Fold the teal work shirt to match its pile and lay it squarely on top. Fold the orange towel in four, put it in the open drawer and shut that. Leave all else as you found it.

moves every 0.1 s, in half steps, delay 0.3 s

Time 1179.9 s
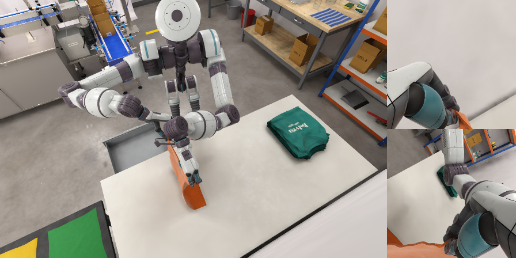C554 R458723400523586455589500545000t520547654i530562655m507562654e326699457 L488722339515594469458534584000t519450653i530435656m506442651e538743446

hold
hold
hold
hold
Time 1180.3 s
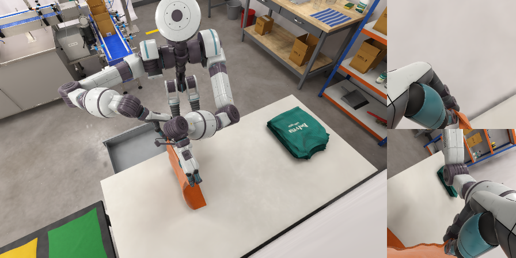C554 R458723400523586455589500545000t520547654i530562655m507562654e326699458 L488722339515594469458534584000t519450653i530435656m506442651e538743446

hold
hold
hold
hold
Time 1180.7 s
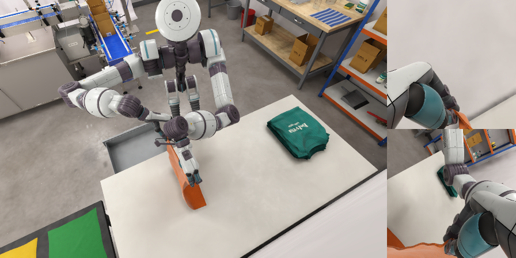C554 R458723400523586455589500545000t520547654i530562655m507562654e326699457 L488722339515594469458534584000t519450653i530435656m506442651e538743446

hold
hold
hold
hold
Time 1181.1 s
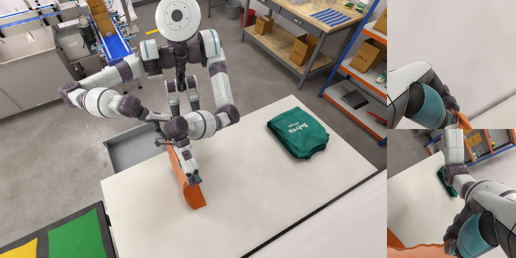C554 R458723400523586455589500545000t520547654i530562655m507562654e326699457 L488722339515594469458534584000t519450653i530435656m506442651e538743446

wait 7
R494506499 L492506497e500496500
R487514495502502500500 L483514492e502490498
R479522492 L475524489500502500500e504486498
R473528491502502500500 L468530486e498492496
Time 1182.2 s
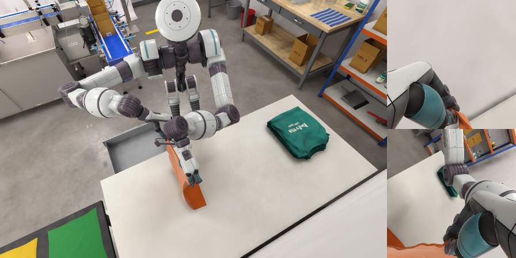C554 R458723400523586455589500545000t520547654i530562655m507562654e326699457 L488722339515594469458534584000t519450653i530435656m506442651e538743446

R468534488502504500500 L464534484500504500500e494490497
R464538488502504502500 L458538483e493486495
R464536486 L458536483e497476492
R462540488502502502500 L456540483500502502500e495478493
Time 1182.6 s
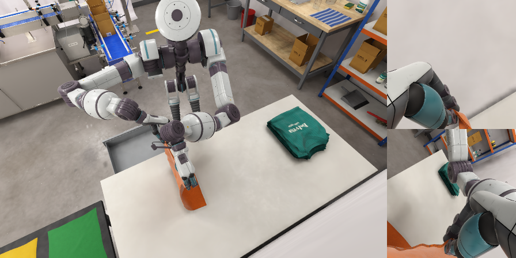C554 R453727398522587456590500544000t520547654i530562655m507563654e324700460 L483727336515594469459534584000t519450653i530435656m506442651e538741445

R462540488502504500500 L458540483500504502500e495478493
R462536488502504500500 L458538483e491476493
R462538488 L458540485500504500500e489476493
R464538486502502502500 L458540485e485474492
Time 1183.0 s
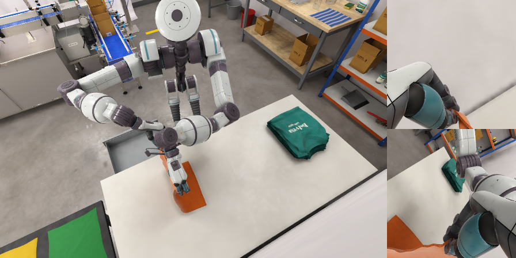C554 R446735395520588456591500542000t520547654i530562655m507563654e320703464 L474735333514594469460534585000t519450653i530435656m506442651e537737444

R462540486 L460540482e483474492
R460542486502502502500 L460540482500502502500e479476492
R460540486 L458540483e475474493
R460538486502502502500 L458538485e473474493
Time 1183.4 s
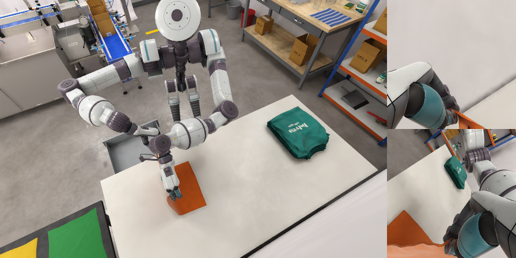C554 R438743393519588457592500540000t520547654i530562655m507563654e317704469 L465743330514594469462534586000t519450653i530435656m506442651e534732442

R460540488 L458542487e469476493
R460542488 L458540485498502500500e465478494
R460540486502502500500 L460538484e461478494
R458542487 L458538485e459478497
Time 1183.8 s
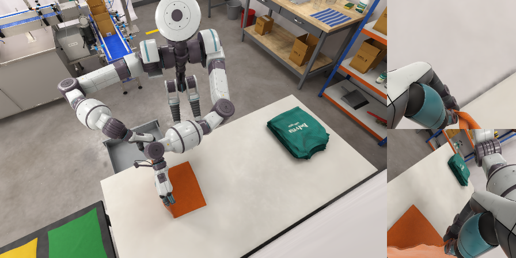C554 R430752390518589458592500539000t520547654i530562655m507563654e315706473 L457752326514594469463534586000t519450653i530435656m506442651e529726441

R462538488502502502500 L462538486e459478497
R465534490 L466534488e462480498
R473526491 L475526491e468490500
R479520494 L479520494500502502500
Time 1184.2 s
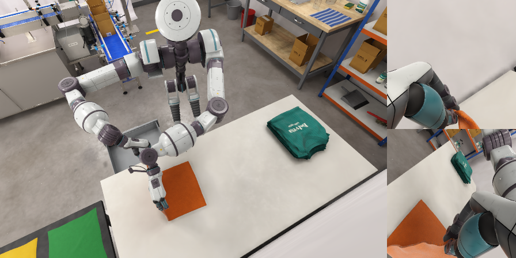C554 R422760387518590459592499538000t520547654i530562655m507563654e313707476 L448760323513594468463534586000t519450653i530435656m506442651e521722440

R490512497 L489510495
hold
hold
hold
